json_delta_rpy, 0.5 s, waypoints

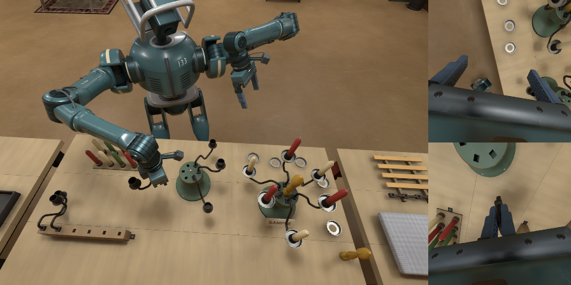R 533 -111 194, 0 1 -100, 97 23 0, 8. L 328 287 311, 30 30 -91, 72 -69 1, 110. Base. Camera 851 -12 846, -54 16 -83, 27 96 1

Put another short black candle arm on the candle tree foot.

{"right": {"position": {"x": -9.9, "y": 76.2, "z": 7.3}, "rotation": {"roll": -0.4, "pitch": 0.1, "yaw": 26.9}, "grip": 0.00}, "left": {"position": {"x": -0.1, "y": 0.1, "z": -0.1}}}
